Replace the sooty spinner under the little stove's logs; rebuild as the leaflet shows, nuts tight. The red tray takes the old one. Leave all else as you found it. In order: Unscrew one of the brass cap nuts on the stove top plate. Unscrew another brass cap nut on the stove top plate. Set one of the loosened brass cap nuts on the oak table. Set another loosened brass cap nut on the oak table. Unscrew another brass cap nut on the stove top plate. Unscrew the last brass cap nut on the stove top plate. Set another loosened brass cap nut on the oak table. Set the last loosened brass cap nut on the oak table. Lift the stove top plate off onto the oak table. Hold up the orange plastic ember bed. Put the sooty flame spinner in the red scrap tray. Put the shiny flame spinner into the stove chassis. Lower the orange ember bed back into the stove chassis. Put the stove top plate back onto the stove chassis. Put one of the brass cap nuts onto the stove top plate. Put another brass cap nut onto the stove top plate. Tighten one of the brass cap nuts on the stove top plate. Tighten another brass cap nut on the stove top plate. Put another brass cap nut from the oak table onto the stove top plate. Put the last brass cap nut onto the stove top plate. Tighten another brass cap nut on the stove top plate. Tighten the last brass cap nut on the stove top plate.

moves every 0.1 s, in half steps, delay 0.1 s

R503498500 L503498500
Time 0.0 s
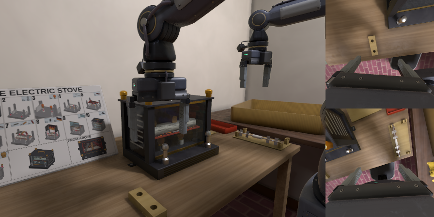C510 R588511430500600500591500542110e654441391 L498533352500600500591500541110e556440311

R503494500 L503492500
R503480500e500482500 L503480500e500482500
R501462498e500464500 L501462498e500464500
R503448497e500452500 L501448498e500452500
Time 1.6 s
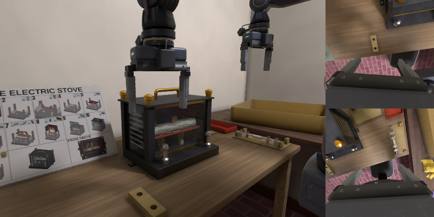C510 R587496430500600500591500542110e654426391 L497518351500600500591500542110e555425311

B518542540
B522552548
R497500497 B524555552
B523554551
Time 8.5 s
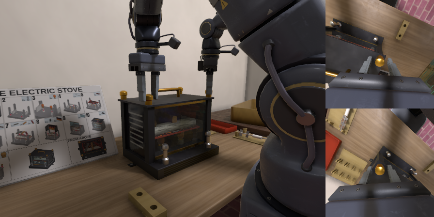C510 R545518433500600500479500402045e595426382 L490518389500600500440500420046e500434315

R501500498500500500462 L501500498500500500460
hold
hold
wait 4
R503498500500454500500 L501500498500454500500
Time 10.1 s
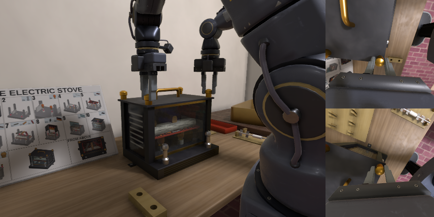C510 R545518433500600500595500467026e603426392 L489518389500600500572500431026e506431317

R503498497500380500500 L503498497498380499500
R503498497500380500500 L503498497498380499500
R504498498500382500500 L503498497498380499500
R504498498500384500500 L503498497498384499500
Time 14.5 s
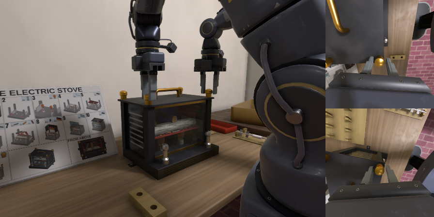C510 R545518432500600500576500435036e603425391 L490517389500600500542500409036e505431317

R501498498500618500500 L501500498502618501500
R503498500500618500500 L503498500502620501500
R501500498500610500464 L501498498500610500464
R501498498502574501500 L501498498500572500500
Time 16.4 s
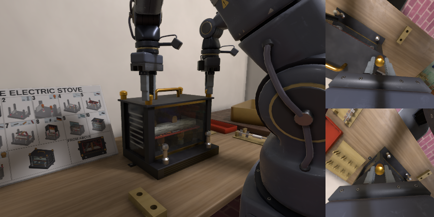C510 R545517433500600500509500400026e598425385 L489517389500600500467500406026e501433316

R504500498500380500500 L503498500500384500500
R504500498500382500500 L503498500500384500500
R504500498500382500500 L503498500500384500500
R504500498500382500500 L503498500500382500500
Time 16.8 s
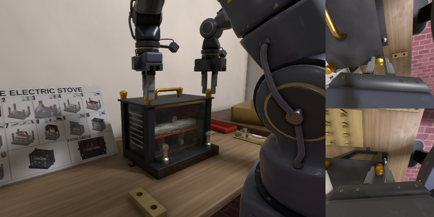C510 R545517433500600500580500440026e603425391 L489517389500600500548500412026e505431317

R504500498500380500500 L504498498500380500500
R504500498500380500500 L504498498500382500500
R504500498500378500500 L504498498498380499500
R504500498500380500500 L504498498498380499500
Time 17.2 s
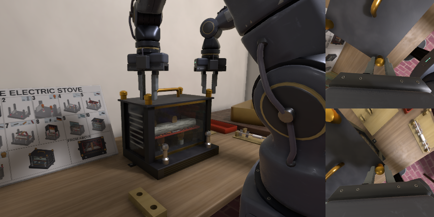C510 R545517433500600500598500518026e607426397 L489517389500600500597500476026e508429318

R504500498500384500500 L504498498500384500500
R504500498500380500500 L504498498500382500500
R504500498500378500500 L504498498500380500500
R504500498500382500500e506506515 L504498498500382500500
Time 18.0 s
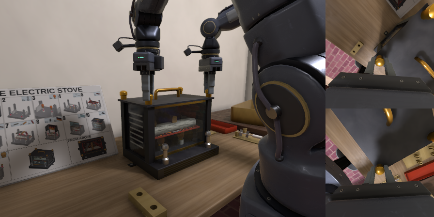C510 R545517433500600500471500596026e612428405 L489517389500600500514500599026e515427322

R504500498500382500500 L506498499501384498500
R504500498500380500500 L506498499501380498500
R504500498502380501500 L506498499500382500500e511498512
R504500498502382501500 L504498501500382500500
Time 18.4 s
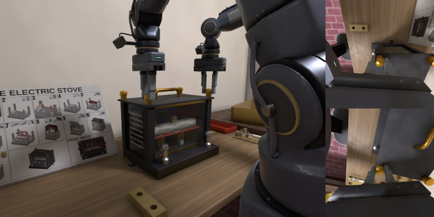C510 R545517433500600500410500543026e614430409 L489517389500600500435500576026e519426324

R504500498500380500500 L504498501500380500500
R504500498500388500510 L504498501500388500510
R504500498500424500500 L504498501501426498500
R504500498500466500500 L504498501501468498500
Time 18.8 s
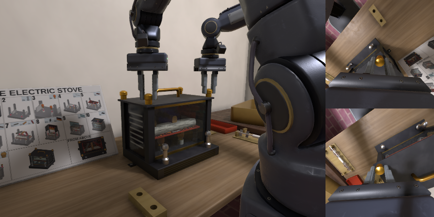C510 R545517433500600500407500465026e616432412 L489517389500600500400500506026e522425326

R504500498500490500500 L504498501500492500500
R500498500500504500500 L501500498500506500500
R500498500500544500500 L500500497500546500500
R500498497500588500500 L500500497500590500500
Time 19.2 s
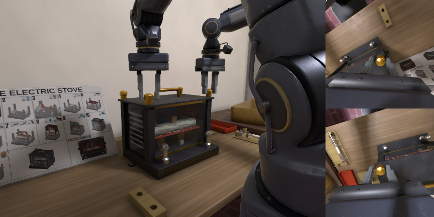C510 R545517433500600500413500451036e616432413 L490517390500600500400500492036e523425326

R501498498500614500500 L501498498500614500500
R501498498500618500500 L501498498500616500500
R501498498500618500500 L501498498502618501500
R501498498500618500500 L500498497502618501500
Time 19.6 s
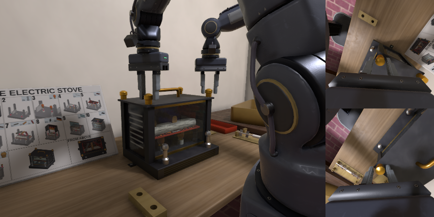C510 R545517433500600500402500519036e615431410 L490517389500600500419500559036e519426324

R501500498500618500500 L501498498500618500500
R501500498500618500500 L501500498500618500500
R501500498500620500500 L501500498500620500500
R501498498500618500500 L503498497500616500500
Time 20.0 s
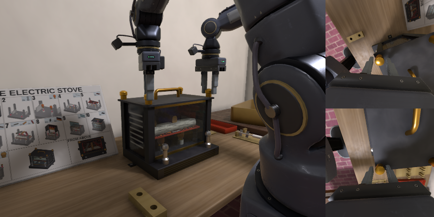C510 R545517433500600500458500591036e612429405 L490517389500600500500500600036e515427321

R501498498500620500500 L501498498500620500500
R501498498500618500500 L501498498500620500500
R501498498500618500500e482494475 L501500498500620500500
R501498498500616500500 L503498500500616500500
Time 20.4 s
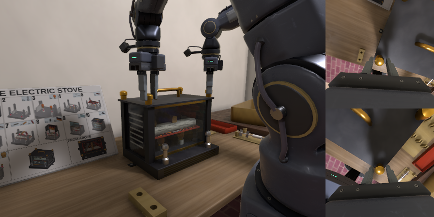C510 R545517433500600500530500595036e611428402 L490517389500600500567500574036e512428320

R501498498500618500500 L501498498500616500500
R501500498500616500500 L501498498500616500500
R501500498500618500500 L501500498500618500500
R501498498500618500500 L503500500500618500500
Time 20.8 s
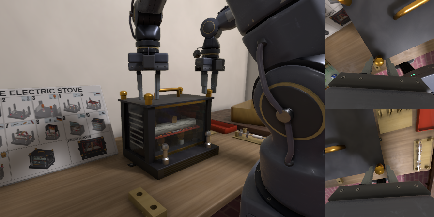C510 R545517432500600500591500542036e607426397 L490517389500600500600500501036e509429319

R503498500500618500500 L501500498500618500500
R501498498500618500500 L501498498500620500500
R501500498500616500500 L501498498502618501500
R501498498500618500500 L503498500501618498500
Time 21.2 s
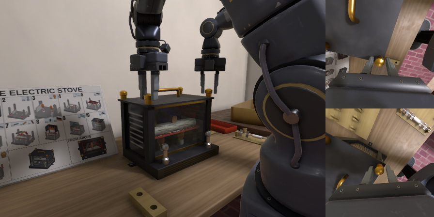C510 R545517432500600500592500461036e604426393 L490517389500600499567500426036e505431318

R503498500500620500500 L501500498500620500500
R501500498500616500500 L501500498500616500500
R501500498500616500500 L501498498502616501500
R501498498500610500464 L503498500500610500464
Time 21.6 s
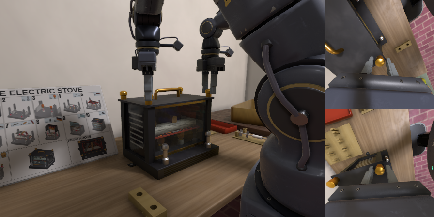C510 R545517432500600499533499406036e600425387 L490517389500600500490500400036e502433316

R503498500500574500500 L503498500500574500500
R503500500502534501500 L503498500500534500500
R503500500
hold
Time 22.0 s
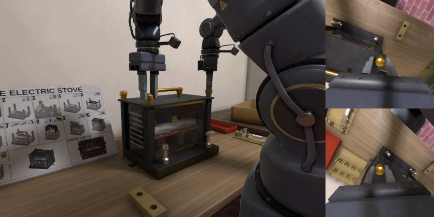C510 R545517432500600500479500402027e597426383 L489517389500600500440500420029e500434315

hold
hold
hold
R503500500500454500500 L503498500500454500500
R503500500500406500500 L503498500500406500500
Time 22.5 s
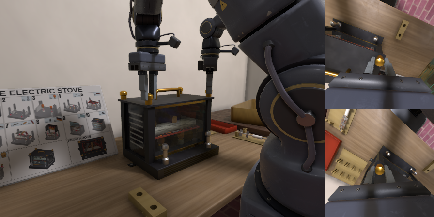C510 R545517433500600500481500402026e597426383 L489517389500600500441500419026e500434315

R503500500500382500500 L503498500500382500500
R503500500500382500500 L503498500500382500500
R503500500500382500500 L503498500500382500500
R504500498500382500500 L503498500500382500500
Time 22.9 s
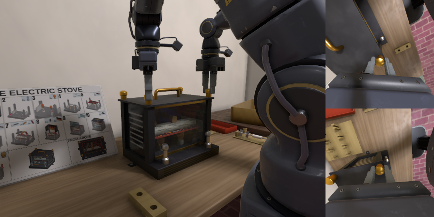C510 R545517433500600500558500418026e601425389 L489517389500600500518500402026e503432316

R504500498500380500500 L503498500500380500500
R504500498500384500500 L504498498500382500500
R504500498500382500500 L504498498500382500500
R504500498500384500500 L504498498500382500500
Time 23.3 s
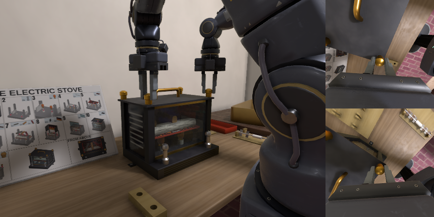C510 R545517433500600500600500498026e606426396 L489517389500600500590500457026e507430318

R504500498500382500500 L504498498500382500500
R504500498500380500500 L504498498500380500500
R504500498500380500500 L504498498500382500500
R504500498500384500500 L504498498500384500500
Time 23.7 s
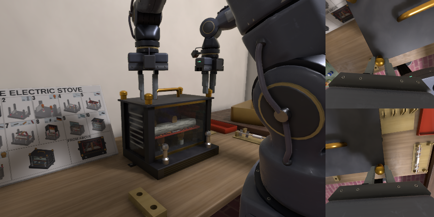C510 R545517433500600500575500566026e608427399 L489517389500600500596500529026e510429319

R504500498500384500500e507504516 L504498498498384499500
R504500498500382500500 L504498498498382499500
R504500498500384500500 L506498499500382500500
R504500498500382500500 L506498499500382500500
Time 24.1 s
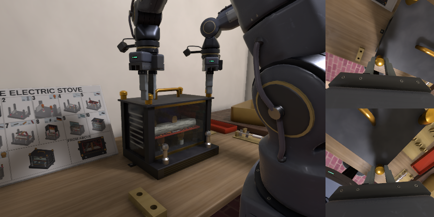C510 R545517433500600500491500600026e611428404 L489517389500600500533500594026e514427321

R504500498500382500500 L506498499498382499500
R504500498500380500500 L506498499498380499500
R504500498500382500500 L506498499500382500500
R504500498500384500500 L506498499500384500500
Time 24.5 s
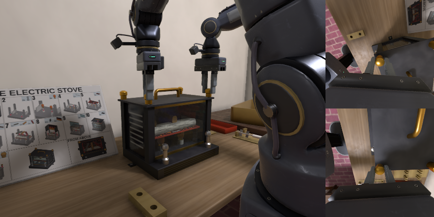C510 R545517432500600500427500568026e613429407 L489517389500600500462500592026e517426322

R504500498500384500500 L506498499500384497500
R503500500500382500500 L506498499500382497500
R503500500500382500500 L504498501500382500500e513498513
R503500500500388500510 L504498501500388500510
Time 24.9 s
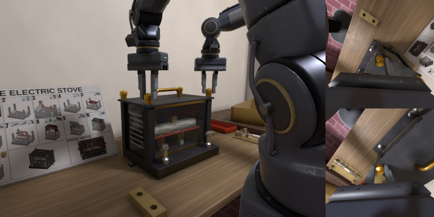C510 R545517432500600500400500493026e615431411 L489517389500600500406500535026e521425324

R503500500500426500500 L504498501500426500500
R503500500500470500500 L504498501500470500500
R503500500500492500500 L504498501501492498500
R503500500500504500500 L503500500500506500500
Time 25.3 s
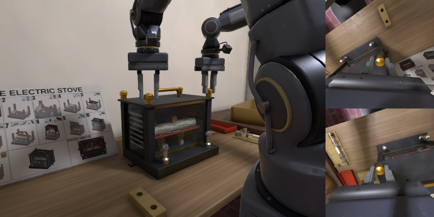C510 R545517433500600500413500451034e617432413 L490517389500600500400500491036e523425326

R500498497500544500500 L500500497500546500500
R500498497500588500500 L500500497500588500500
R500498497500614500500 L500498497500612500500
R501498498500620500500 L501498498500620500500
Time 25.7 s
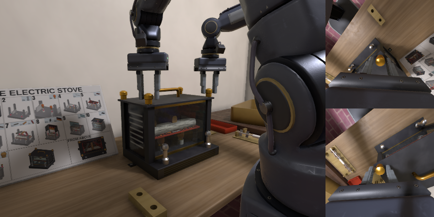C510 R545517433500600500401500488036e616432412 L490517389500600500405500531036e521425325

R501498498500618500500 L501498498500618500500
R501498498500616500500 L501498498500616500500
R501498498500616500500 L501498498500616500500
R501500498500618500500 L501500498500618500500
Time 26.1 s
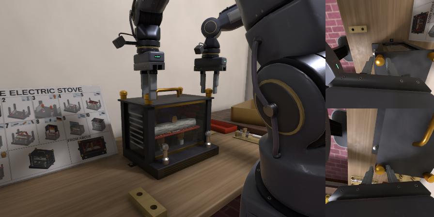C510 R545517433500600500425500566036e614430408 L490517389500600500459500591036e517426323

R503500500500618500500 L501500498500618500500
R501498498500618500500 L503500497500618500500
R501498498500620500500e482492475 L501498498500620500500
R501498498500618500500 L501498498501616498500
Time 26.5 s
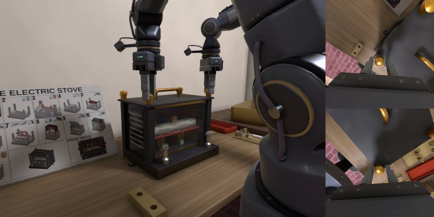C510 R545517433500600500499500600036e612428405 L490517389500600499541501591036e514427321

R501500498500618500500 L501498498501618498500
R501500498500618500500 L501498498502618501500
R503498497500618500500 L501498498502618501500
R503498497500616500500 L503498500500616500500
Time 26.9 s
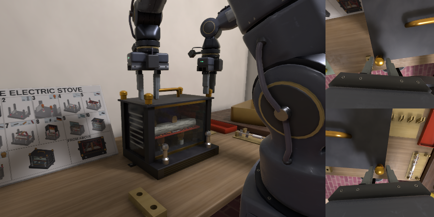C510 R545517433500600500573500568036e609427400 L490517389500600500595500531036e510429319

R501498498500618500500 L501500498500618500500
R502500501500618500500 L501500498500618500500
R501498498500618500500 L501500498500618500500
R501498498499618502500 L503498500502620501500
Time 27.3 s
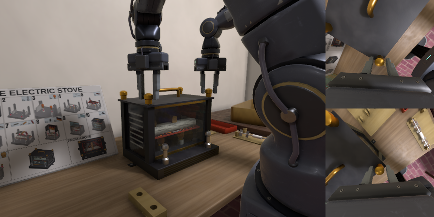C510 R545517433500600500600500491036e606426395 L490517389500600500587500451036e507430318

R501498498500616500500 L501498498502618501500
R503500500500618500500 L501498498500618500500
R501500498500618500500 L501500498500616500500
R501500498500618500500 L503500500500618500500
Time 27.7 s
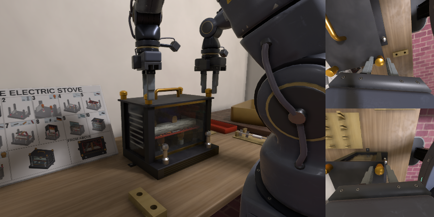C510 R545517433500600500560500420036e602425391 L489517389500600500521500402036e504432317

R501498498500616500500 L503498500500618500500
R503498500500610500464 L501498498500610500464
R503498500500576500500 L501498498502576501500
R503498500500534500500 L503500497502534501500
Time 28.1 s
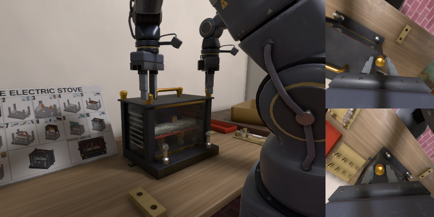C510 R545517433500600499486499401036e598425385 L489517389500600500446500416036e500434316

L503498500
hold
L503498500500500500500
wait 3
R503500500500454500500 L503498500500454500500
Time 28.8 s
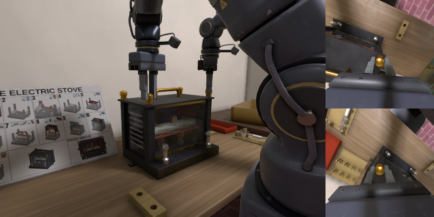C510 R545517432500600499479499402026e597425384 L489517389500600500440500420026e500434315

R503500500502408501500 L503498500500408500500
R503500500502384501500 L503498500500382500500
R503500500500384500500 L503498500500384500500
R503500500500380500500 L503498500500380500500
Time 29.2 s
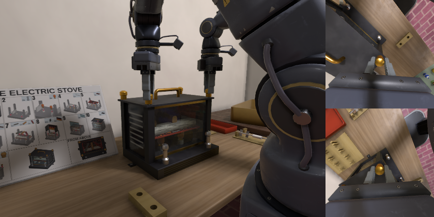C510 R545517433500600500529500404026e600425388 L489517389500600500487500401026e502433316

R504500498502382501500 L503498500500382500500
R503500497502382501500 L503498500500382500500
R503500497500382500500 L504498498500382500500
R503500497500384500500 L504498498500382500500
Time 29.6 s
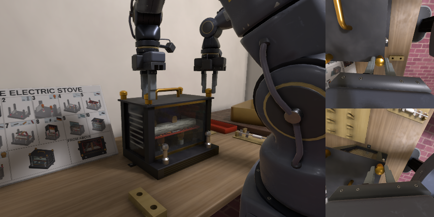C510 R545517433500600500591500459026e604425393 L489517389500600500565500424026e506431317

R504500498500380500500 L504498498500380500500
R504500498500382500500 L504498498500382500500
R504500498500382500500 L504498498500384500500
R504500498500382500500 L504498498500382500500
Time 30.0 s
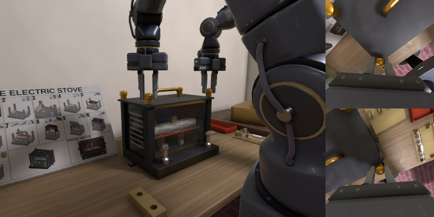C510 R545517433500600500592500540026e608426398 L489517389500600500600500498026e509429319

R504500498500382500500 L504498498500380500500
R504500498500382500500e506506515 L504498498500380500500
R504500498500380500500 L504498498500380500500
R504500498500382500500 L506498499500384500500
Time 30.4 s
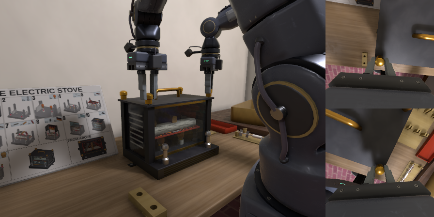C510 R545517433500600500532500595026e610427402 L489517389500600500569500573026e512428320

R504500498500384500500 L506498499500384500500
R504500498500382500500 L506498499501382498500
R504500498500380500500 L506498499500380500500
R504500498500382500500 L506498499500382500500
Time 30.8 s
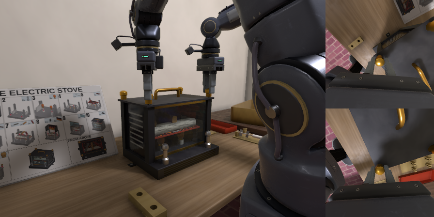C510 R545517433500600500452500587026e613429406 L489517389500600500492500600026e516427322

R504500498500382500500 L506498499501382498500
R504500498500382500500 L506498499501382498500
R503500500500380500500 L506498499500380500500
R503500500500380500500 L504498501500380500500
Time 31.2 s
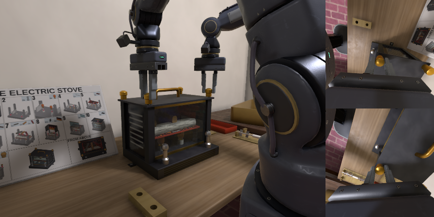C510 R545517432500600500403500523026e615430410 L489517389500600500421500562026e520426324

R503500500500390500510 L504498501501390498510e511498512
R503500500500428500500 L504498501500428500500
R503500500500470500500 L504498501500470500500
hold
